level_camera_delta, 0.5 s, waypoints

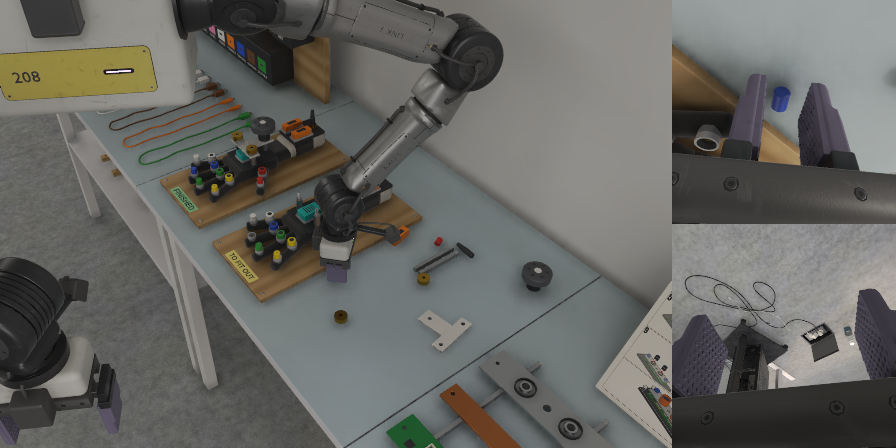R -295 622 386, 0 100 0, 99 0 12, 94. L 1 923 898, 0 100 0, -20 0 -98, 27. Base. Camera 958, 0 67 74, 100 1 0

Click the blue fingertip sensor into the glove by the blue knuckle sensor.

R500500500 L498521501500500500500 B500500500
